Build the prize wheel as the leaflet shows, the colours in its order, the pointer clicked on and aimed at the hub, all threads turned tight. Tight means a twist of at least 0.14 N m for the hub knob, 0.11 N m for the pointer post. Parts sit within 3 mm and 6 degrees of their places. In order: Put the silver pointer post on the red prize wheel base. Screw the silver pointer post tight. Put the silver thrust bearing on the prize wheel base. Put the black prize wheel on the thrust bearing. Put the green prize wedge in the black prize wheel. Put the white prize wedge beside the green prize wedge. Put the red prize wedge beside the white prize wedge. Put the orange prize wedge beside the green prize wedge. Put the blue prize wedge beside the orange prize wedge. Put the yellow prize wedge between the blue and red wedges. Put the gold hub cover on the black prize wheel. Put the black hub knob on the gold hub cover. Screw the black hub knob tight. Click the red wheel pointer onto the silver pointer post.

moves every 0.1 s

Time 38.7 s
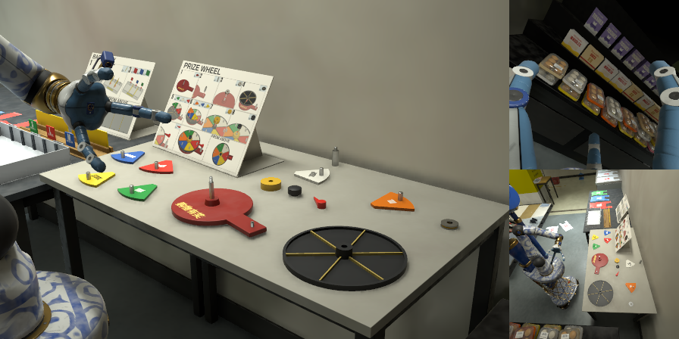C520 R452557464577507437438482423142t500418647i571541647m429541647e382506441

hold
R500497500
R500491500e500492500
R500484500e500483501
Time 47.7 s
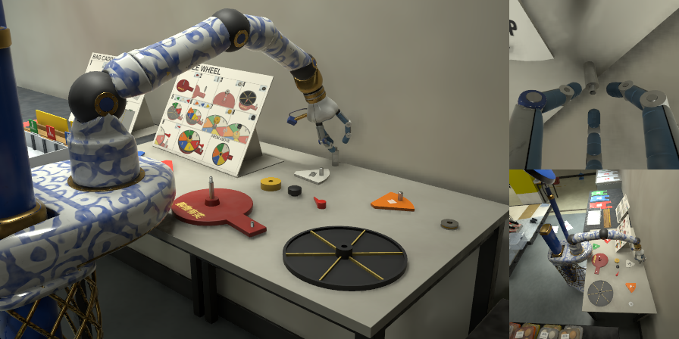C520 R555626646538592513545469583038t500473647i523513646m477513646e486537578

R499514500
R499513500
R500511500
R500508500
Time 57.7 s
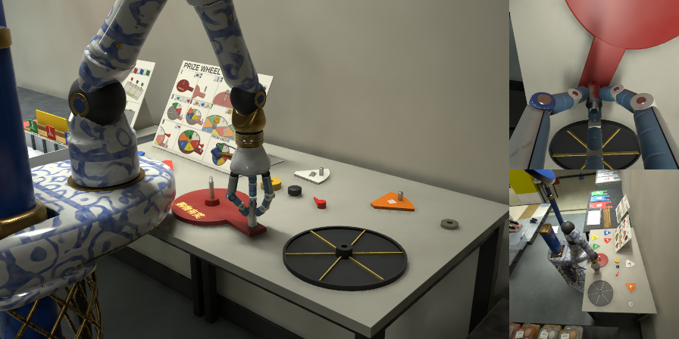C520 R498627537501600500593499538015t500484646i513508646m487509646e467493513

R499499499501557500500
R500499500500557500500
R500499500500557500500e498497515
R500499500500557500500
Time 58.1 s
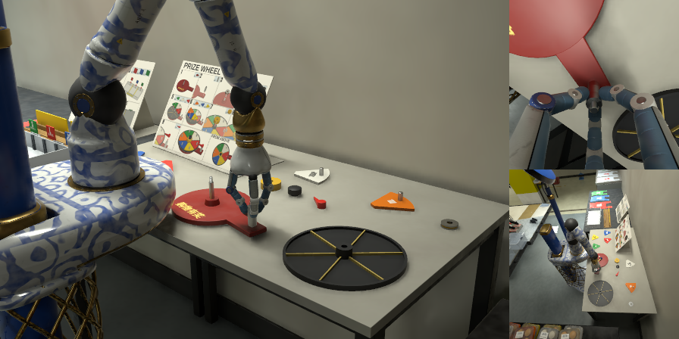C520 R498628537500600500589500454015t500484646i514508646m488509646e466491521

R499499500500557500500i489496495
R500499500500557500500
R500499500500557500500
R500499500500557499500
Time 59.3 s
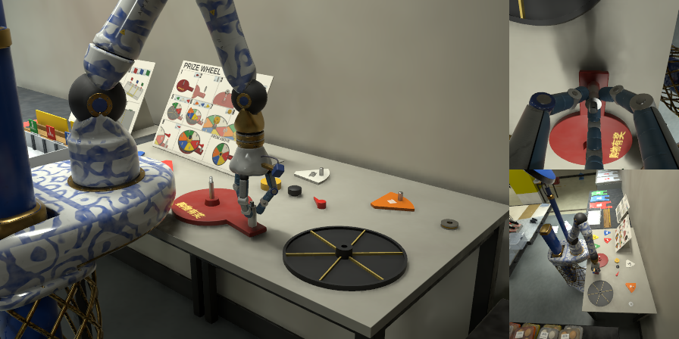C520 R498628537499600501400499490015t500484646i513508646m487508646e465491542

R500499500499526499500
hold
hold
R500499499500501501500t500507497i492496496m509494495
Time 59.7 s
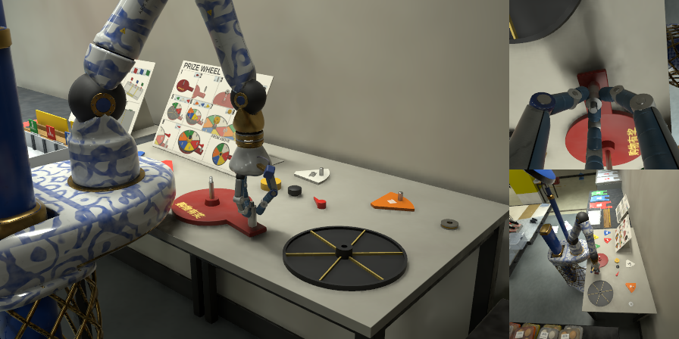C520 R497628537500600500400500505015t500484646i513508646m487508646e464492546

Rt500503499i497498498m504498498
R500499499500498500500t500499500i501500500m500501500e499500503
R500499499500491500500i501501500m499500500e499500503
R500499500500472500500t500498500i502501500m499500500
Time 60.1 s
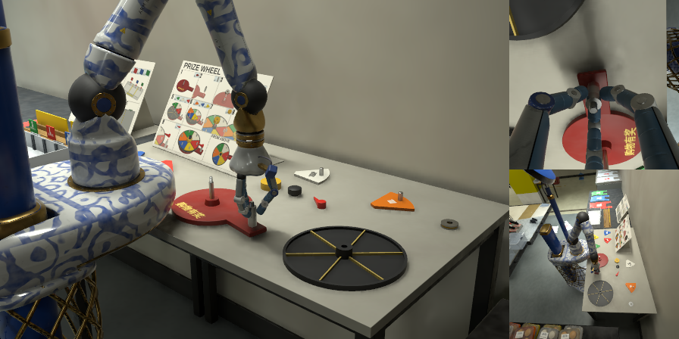C520 R498628537499600500400499495019t500482646i514509646m484509647e464492547

R500500500499454500500t500498500i502501500m499501500
R500500500499445501500t500496500i503502500m498502500
R500500500500444501500t500498500m498502499
R500499500500444501500t500498500i503501500m497502500
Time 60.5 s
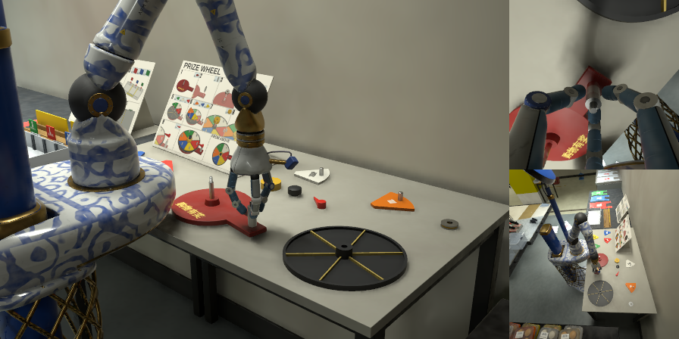C520 R498628537499600499435499424025t500479646i517511646m483510646e464491543

R500499500500444500500t500499500i503501500
R500500500500444500500
R500500500499445501500t500499500m499500500
R500500500499444501500e501499484
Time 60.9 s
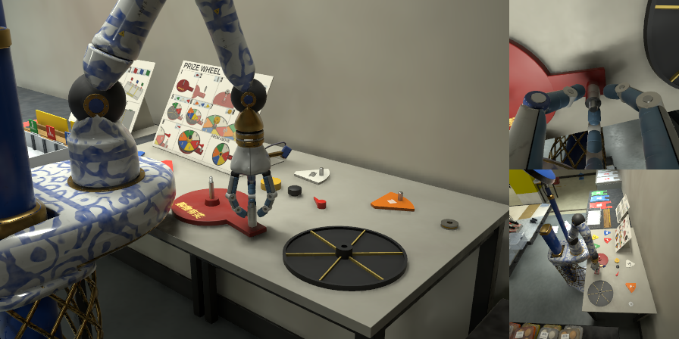C520 R498627537500600498513498401028t500478646i519511646m481511647e465491538

R500500500500444501500
R500499499500445501500
R500499500500444500500
R500500501500444500500
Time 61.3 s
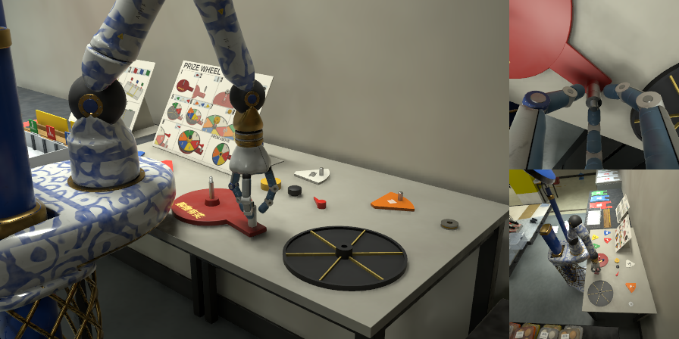C520 R498627537501600498577498436029t500478646i519512646m481511647e465490531

R500500500500444501500
R500500500500444501500
R500500500500445501500
R499500500500445501500
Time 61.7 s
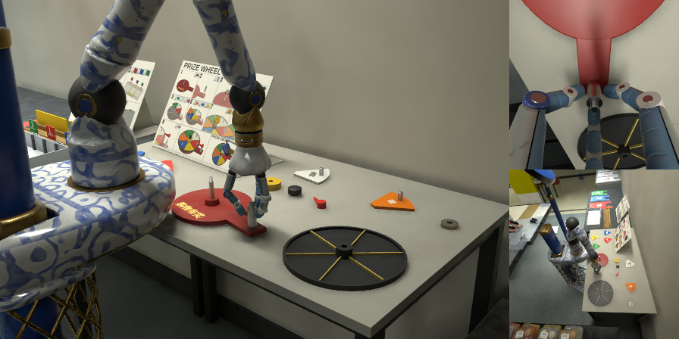C520 R498627537501600499597499524029t500478646i519512646m481511647e465491524

R500500500500444500500e502503479
R500500499500444500500
R500500499500444500500
R500500500500444500500
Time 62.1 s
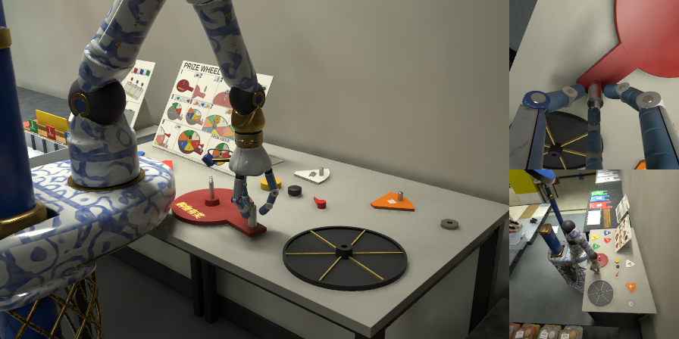C520 R498627536501600501546499589029t500478646i519512646m481511647e466492515

R500500500499444500500
R500500500499445500500
R500500500500444500500e502509476
R500500500500444501500
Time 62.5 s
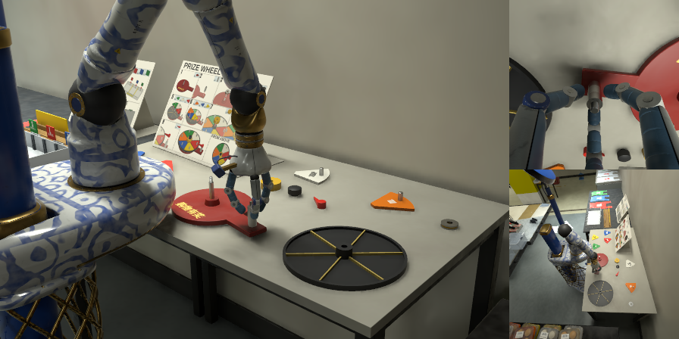C520 R498627536500600501464499593029t500478646i519512646m481511647e467495507

R500500500500445500500
R500500501500444500500
R500500500500444500500e502513477
R500500500500444500500
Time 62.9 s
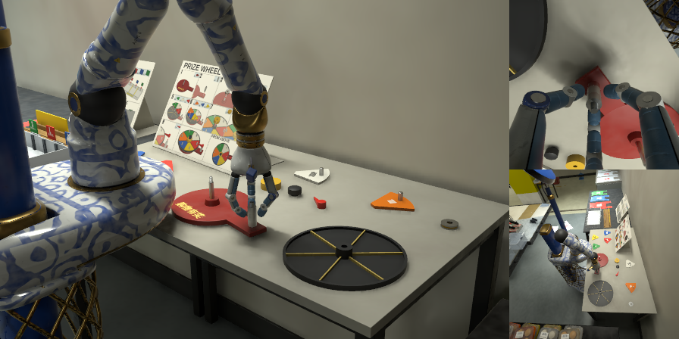C520 R498627536499600501406499535029t500478646i519512646m481511647e468500497

R500500500500448500500
R500500500500468500500
R500500500500489500500
hold
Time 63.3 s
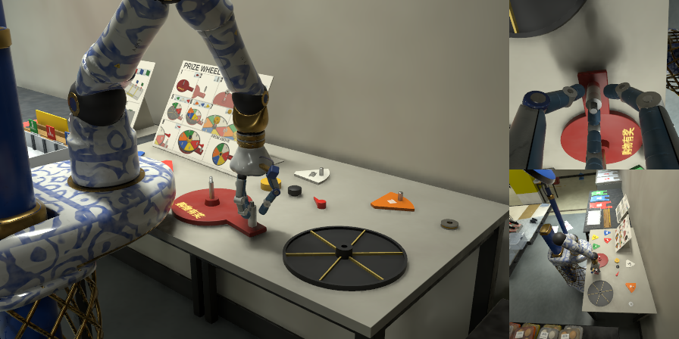C520 R498627536499600501400499497029t500478646i519512646m481511647e469503492

hold
R500500501500502500500t500504500i497498500m504498500
R499500503
R499500502500502500500t500504500i497498500m504497500
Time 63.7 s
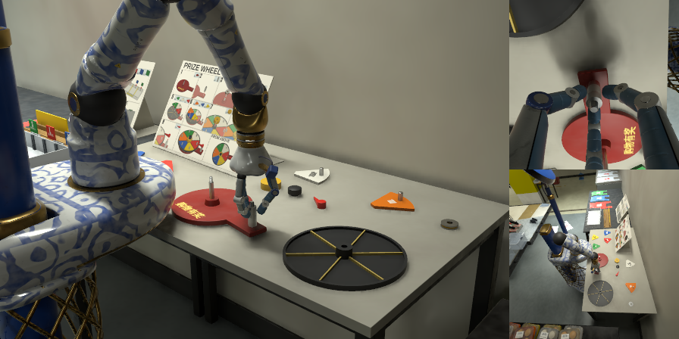C520 R498627537499600500400499499022t500481646i517510646m484510647e469503493

R500500501500503500500t500504500i496498500m505497500
R500500500500503500500t500504500i497498500e501501498
R500500500500503500500t500499500i496498500m505497500
R500500500500503500500i501500500m503499500
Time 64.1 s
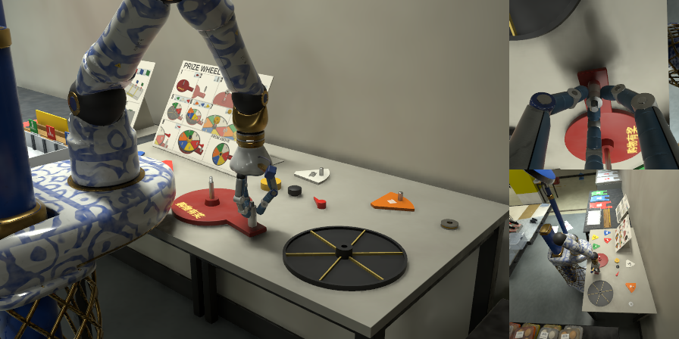C520 R498627537499600501400499503018t500482647i515509647m487507647e469503492

R500500500500506500500t500504498i496497498m505498497
R500500500500525500500t500508497i492495496m508495495
R500500500500546500500
R500500500500556500500i492496496m508495495
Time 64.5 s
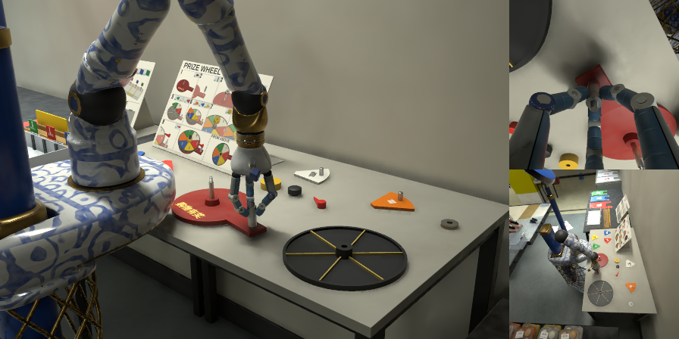C520 R498627537499600501412499548015t500483646i515508646m488507646e469500497

R500500500500557500500t500508497i491496495m509494495e498490520
R500499499500558501500t500509497i490496495
R499499500500557501500t500509496i489496495m510493494
R499499500499557500500i490495495
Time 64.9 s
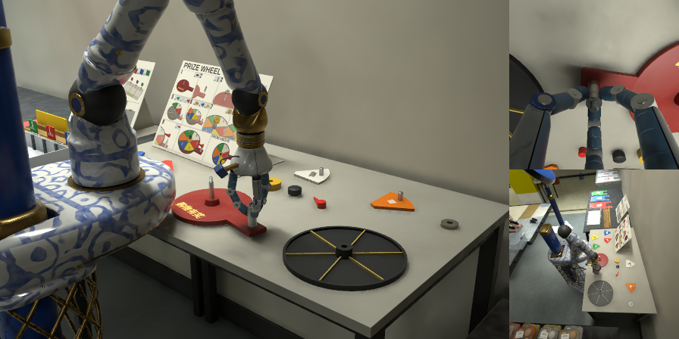C520 R498628537500600501479499598015t500484646i514508646m488507646e468496506

R499499500499557500500
R499499500500558501500
R499499500500558501500
R499499501500558500500e498496516
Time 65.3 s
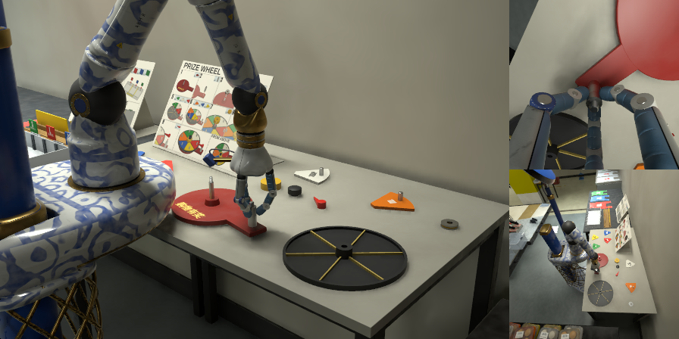C520 R498628537500600500561500579015t500484646i514508646m488507647e467493515

R499499501500557500500
R499499501500557500500
R499499501500557500500
R499499501500557500500
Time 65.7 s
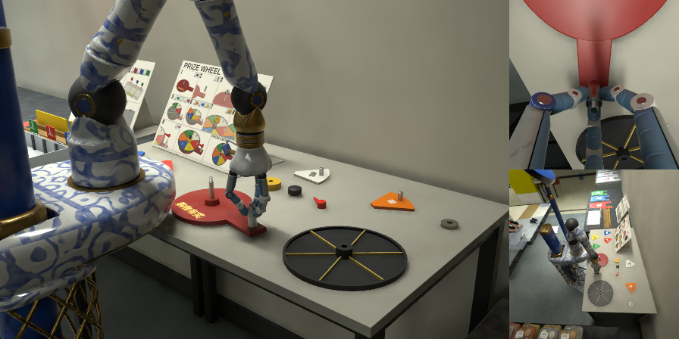C520 R498628537500600500600500505015t500484646i513508646m487507647e466491522

R499499501500557500500
R500499501500557500500
R500499501500557500500
R500499501500557500500
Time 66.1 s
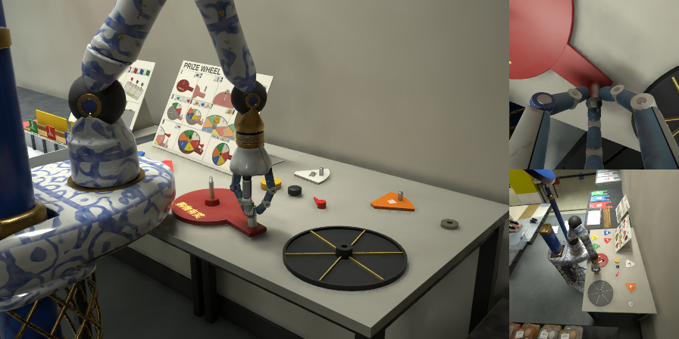C520 R498628537500600500576500436015t500484646i513508646m488507647e466491530

R500499501500557499500e498499513
R500499501500557499500
R500499501500558500500
R501499501500557500500
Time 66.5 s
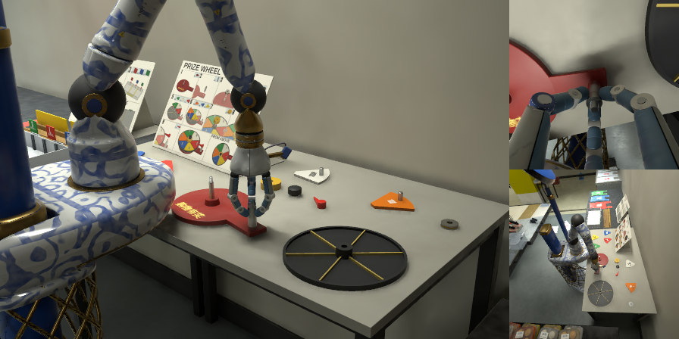C520 R497628537500600500490500401015t500484646i514508646m488508647e465491536

R501499501500557500500
R501499501500557499500
R501499500500557499500
R501499500500557500500e498501514
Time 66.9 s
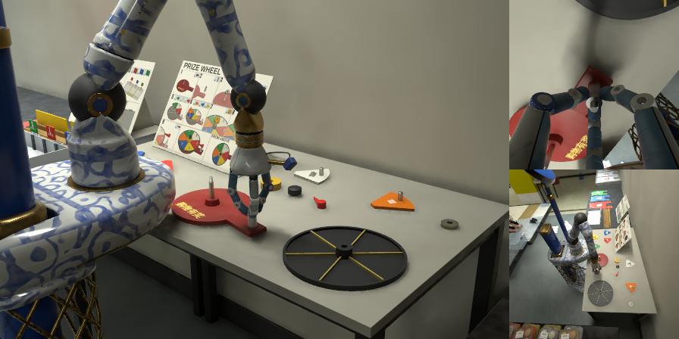C520 R497628537500600500418500443015t500484646i514509646m488508647e464491543

R501499500500553500500
R501499500500533500500
R500499500500512500500
hold
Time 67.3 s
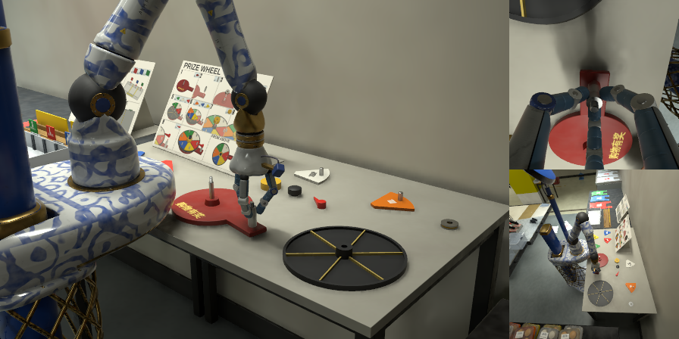C520 R498628537499600500402500480015t500484646i514509646m488508647e464492546

hold
R501499499499501500500t500504498i495497498m506496497
Rt500501500i499500500m500500501
R500499500500498500500t500499500i501500500m499500500
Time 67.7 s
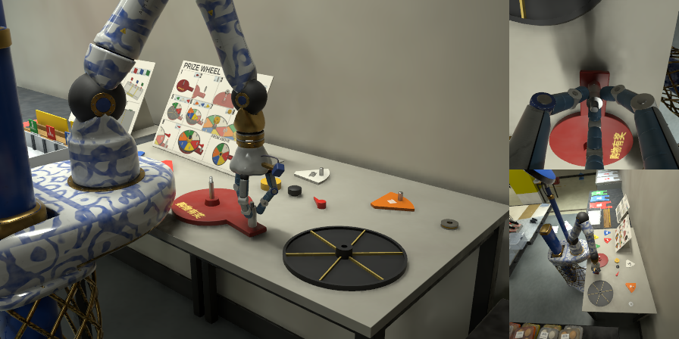C520 R498628537499600500402499481016t500484646i514509647m487509647e464492547

R500499500500491500500t500498500i502501500m499500500
R500500499500472500500t500497499m498501499
R500500500500453500500i502501499m498501499
R500500500500444501500t500497500i503501500m497502499
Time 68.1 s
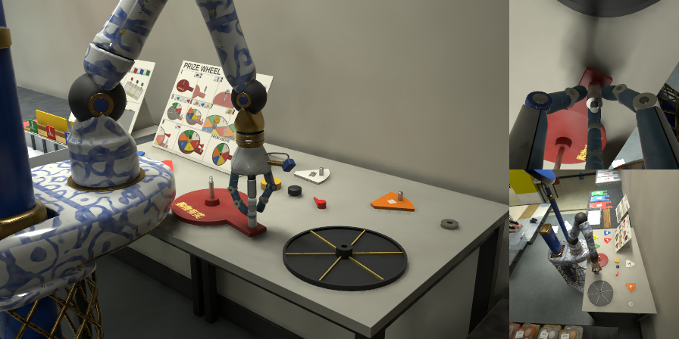C520 R498628537500600500423500436022t500481646i516510646m484509647e464491544

R500499500500442501500
R500499500500442500500t500498501m497502500e501498481
R500500500500443500500
R500500500500443500500i501500500
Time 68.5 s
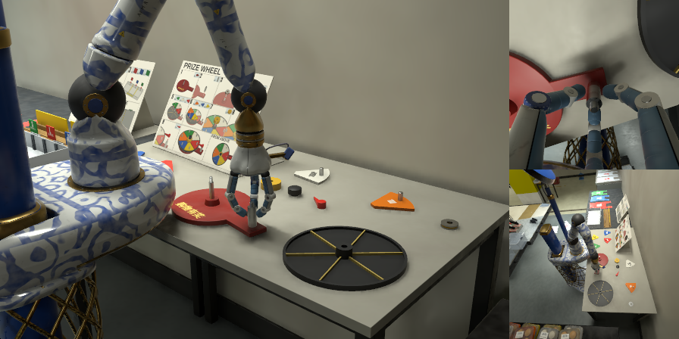C520 R498628537500600499500499400027t500478647i518511646m481511646e465491537

R500500500500443501500t500499500m499500500
R500499500500443501500
R500500500500443500500
R499500500500443500500
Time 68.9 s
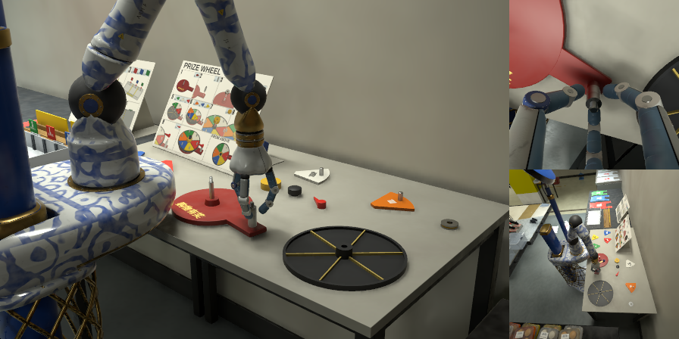C520 R498628537500600499568499427028t500478646i519511646m481511646e465491531

R499500500500443501500
R500500499500442501500e502502480
R500500500500442500500
R500499500500443500500
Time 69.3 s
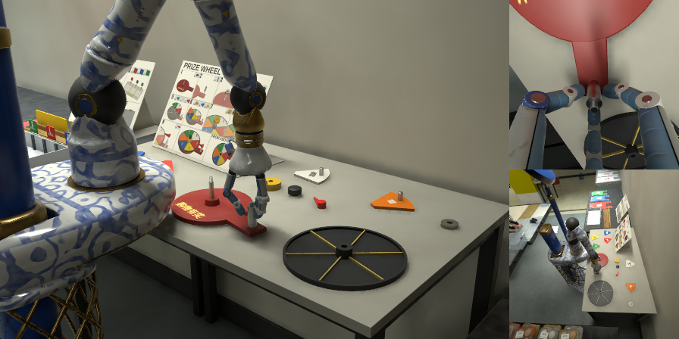C520 R498628537501600500599499516028t500478646i519511646m481511646e466491524

R500500500500443500500
R501500500500443500500
R500500500500443501500
R500500500500442501500e502506478
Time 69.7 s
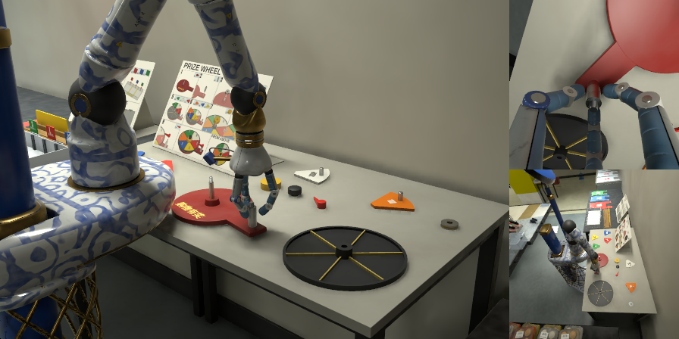C520 R498627537500600500552500585028t500478646i519511646m481511646e467492517

R500500500500442500500
R500500500500442500500e502506478
R500500500500443500500
R500500500500443500500
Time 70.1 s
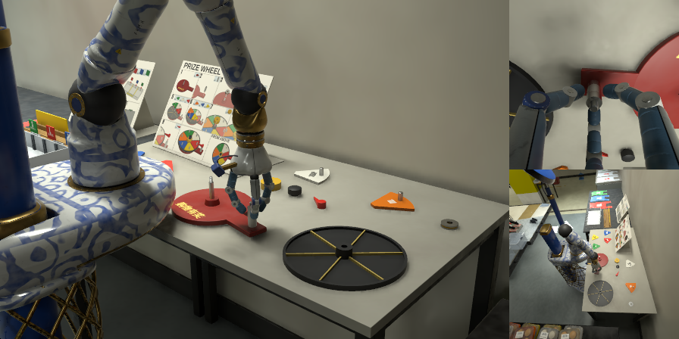C520 R498627537500600501468499595028t500478646i519511646m481511646e468495507

R499500500500443500500e502509478
R500500500500442500500
R500500500500443500500
R500500500500442500500e501512479
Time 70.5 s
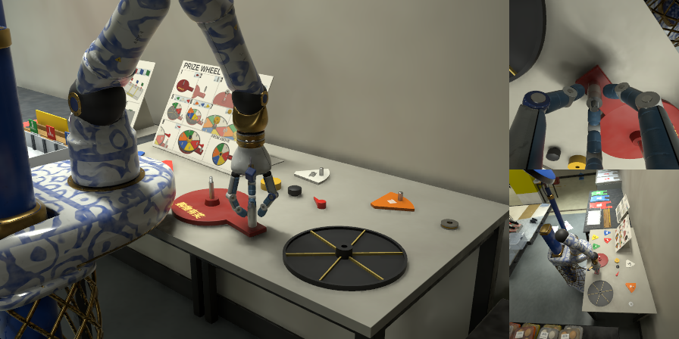C520 R498627537499600500407499537028t500478646i519511646m481511646e469500498

R500500500500446499500
R500500500500466499500
hold
hold
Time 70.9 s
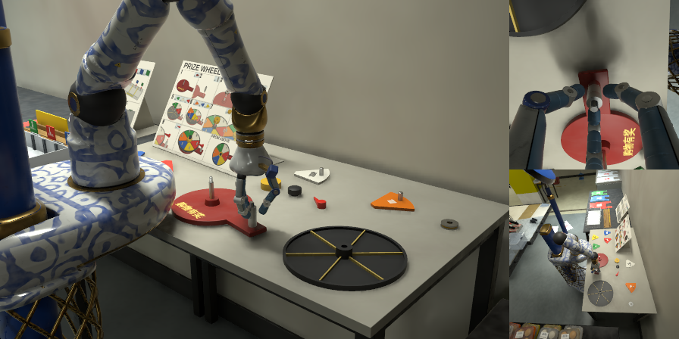C520 R498627537500600500400500497028t500478646i519511646m481511646e469503493

hold
R500500500500501500500t500502500i498499500m502499500
R500501500500502501500t500505500i496498500m504498500
R500501500500503501500
R500500500500503500500t500505500i496498500m504498500
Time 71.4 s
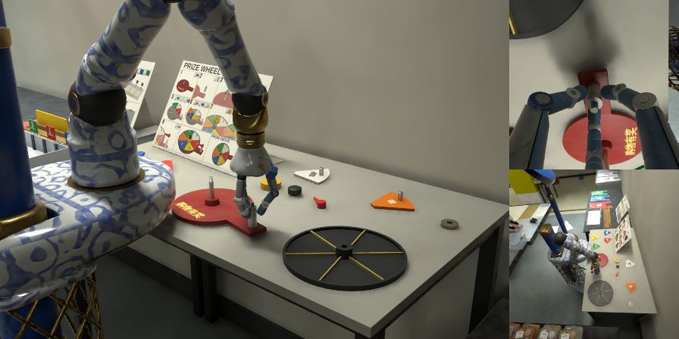C520 R498628537499600500400499500021t500482646i516509647m484510647e470503493

R500499500500503500500t500505500i496498500m504497500
R500499500500503500500t500505500i496497500m504497500
R500500500t500499500i500500499m504497500
R500500500500506500500t500503498i495497497m504498498
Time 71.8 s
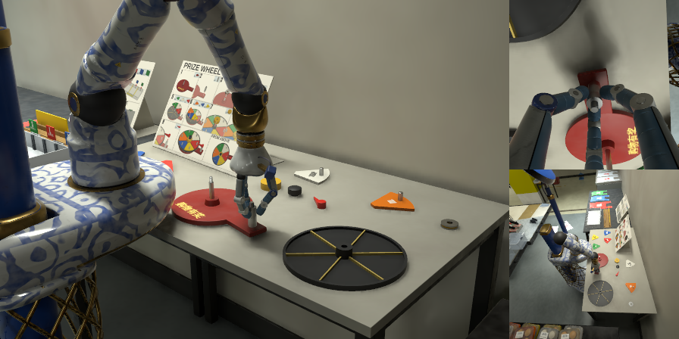C520 R498627537499600500400499504017t500483647i515508647m486508647e469502494

R500500500500526500500t500507496i491495495m508496495e499496506
R500500500500546500500
R500500500500555500500t500507497i490496496m507495496
R500499500500557500500t500508496i490495495m508494495
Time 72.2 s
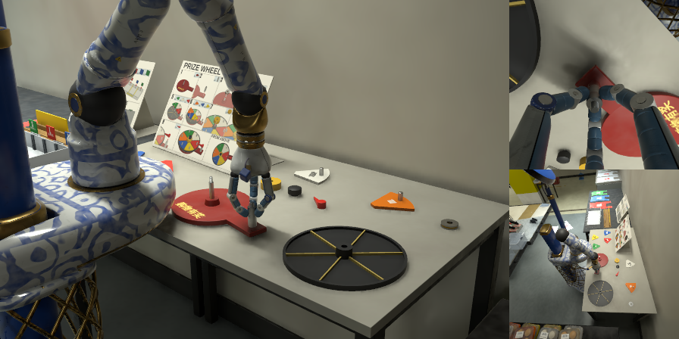C520 R498628537499600501425499566015t500484646i514507646m487508646e469499499

R499499500500558500500i488495495m509493495e498489520
R499499500500557500500t500509496i488495494
R500499500500557500500
R500499500500557500500m510493494
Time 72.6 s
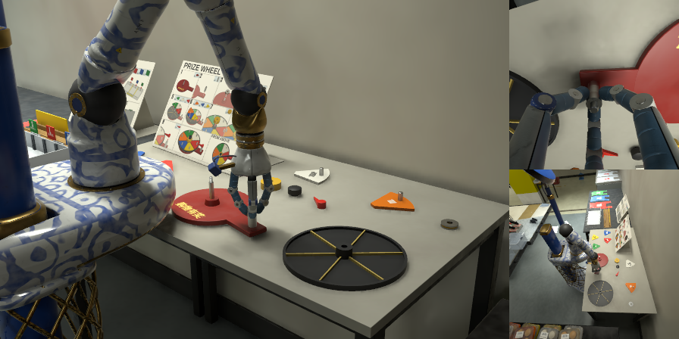C520 R498628537500600501501499600015t500484646i513508646m487508646e468495508

R500499500500558500500
R500499500500557500500
R500499500500557499500e497495517
R499499500500557499500
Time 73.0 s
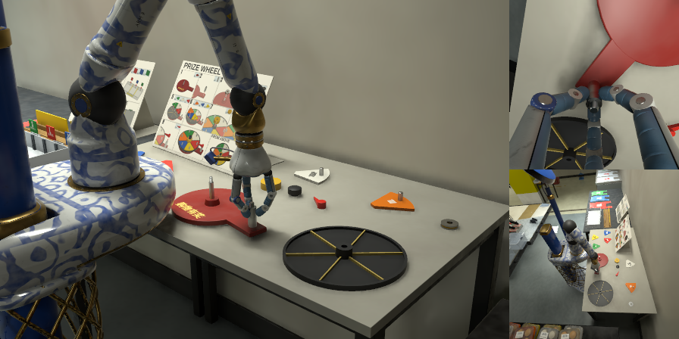C520 R498628537501600500569499572015t500484646i513508646m487508646e467492517

R499499500501557500500
R500499500501558500500
R500499500500558500500
R500499500500557500500
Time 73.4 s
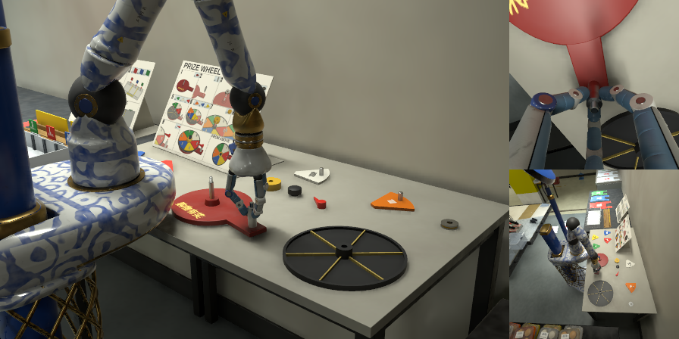C520 R498628537501600500599499483015t500485646i513508646m487508646e466491525

R500499500500557500500
R499499500500556500500
R499499500500557500500
R500499500500557499500
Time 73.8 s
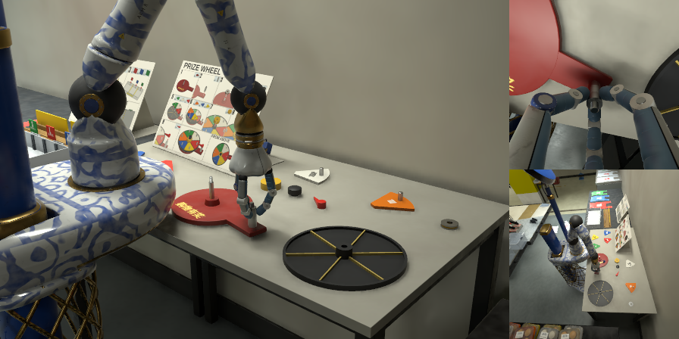C520 R498628537500600500561500421015t500485646i514508646m487508646e466491532

R500499500500557499500e498499513
R499499500500557500500
R499499500500557500500
R499499500500556500500
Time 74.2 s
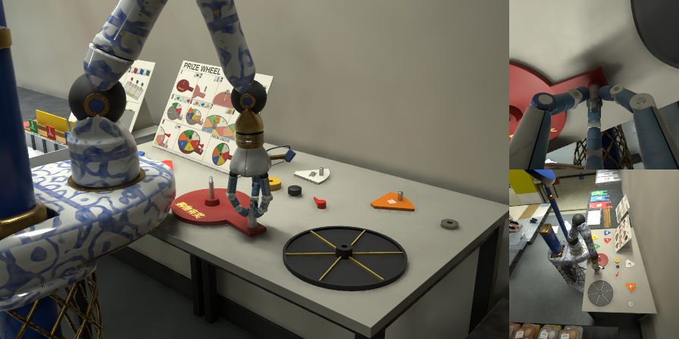C520 R498628537500600499479499402015t500485646i514508646m487508646e465491538

R499499500500557500500
R499499500500557500500
R499499500500557500500e498501513
R499499500500553500500
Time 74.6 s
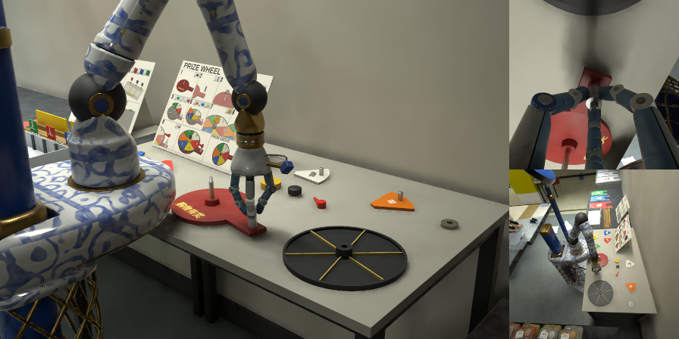C520 R498628537499600500408499461015t500484646i514508646m487508646e465492544

R499499500500533500500
R499499500500512500500
hold
hold
R499498500500500500500t500504498i495497497m505496497
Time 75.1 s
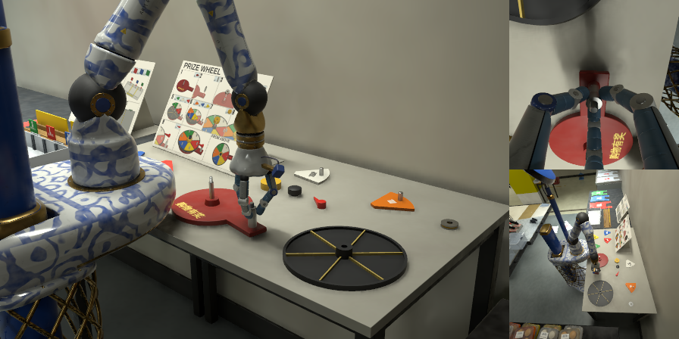C520 R498628537499600500402499481015t500484646i514508646m487508646e464492546

Rt500501500i500500501m501500500
R499499500500498500500t500499500i501501500m499501500
R500499500500491500500t500499500i501501500m499501500
R500499500500471500500t500498499i501501499m498501499
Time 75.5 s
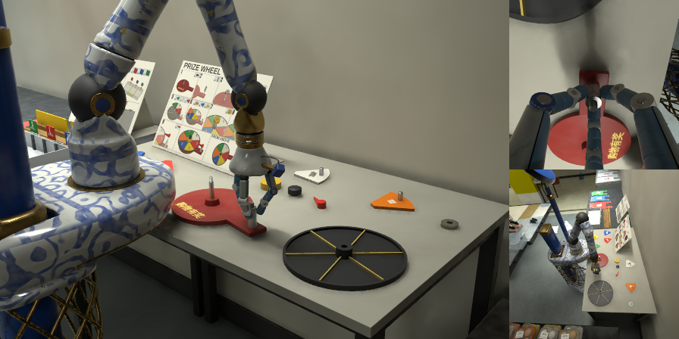C520 R497628537499600500403499476019t500482647i515508647m486508646e464492546

R500500500499452500500t500498499i502502499m497502499
R500500499499444500500t500496500i504502500m496502500
R500500500500442500500m496502501
R500499500500442501500
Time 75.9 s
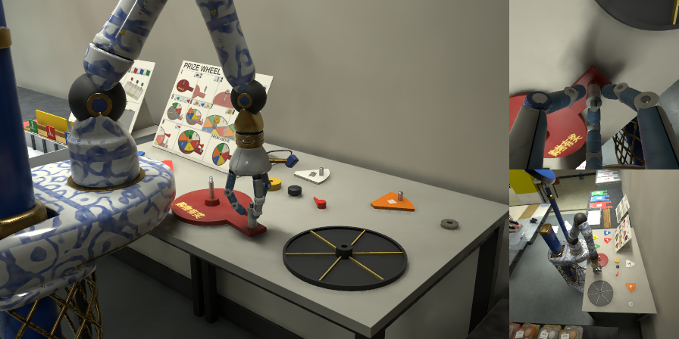C520 R497628537500600499448499415026t500479647i518510646m482510646e465491541

R500499500500443501500i501501500e501499482
R500500500500443500500
R500500500500442500500
R500500500500443500500
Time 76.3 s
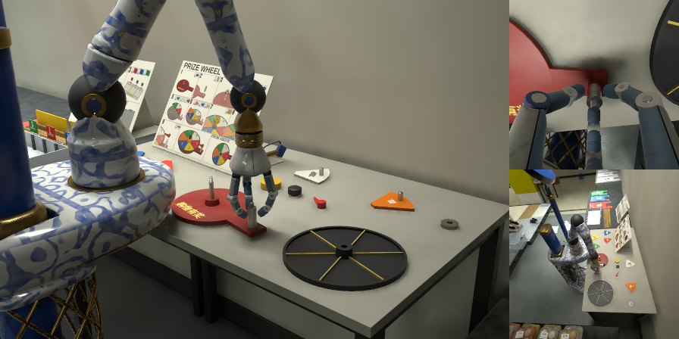C520 R497628537500600499532499405028t500478647i519511646m481511647e465491534

R500500500500443501500
R500500500500442501500
R500500500500442500500
R500500500500443500500
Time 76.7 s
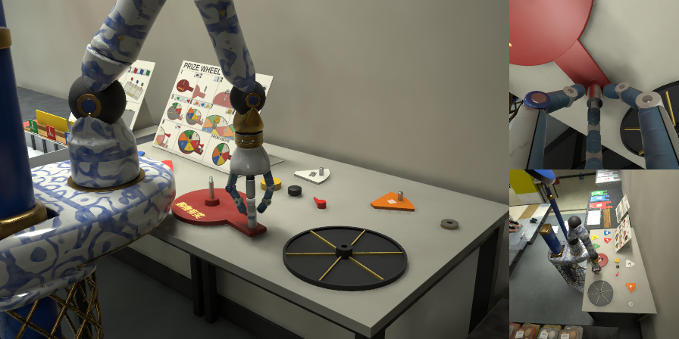C520 R497628537501600499593499463028t500478647i519511646m481511647e466491528

R500500500500443501500e502502480
R500500500500443501500
R501499500500443500500
R500499500500443500500
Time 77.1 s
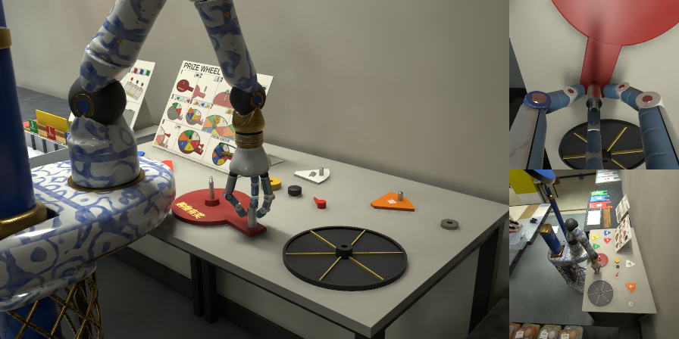C520 R498628537501600500589499546028t500478647i519511646m481511647e466492520

R500500500500442500500
R500500500500442500500e503506478
R500500500500443500500
R500500500500443500500
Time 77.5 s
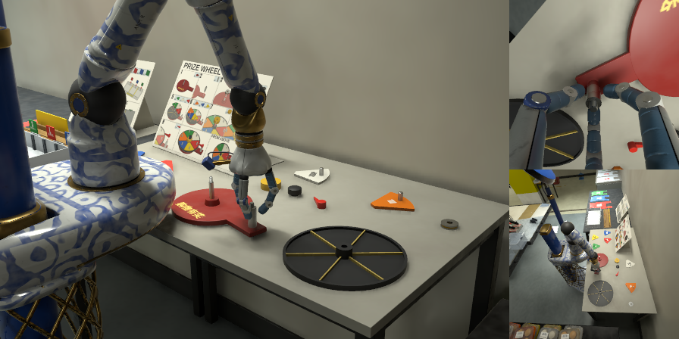C520 R498628537500600501521499598028t500478647i519511646m481511647e467494511

R500500500499443500500
R500500500499443500500
R500500500500443500500e502511476
R500500500500442500500
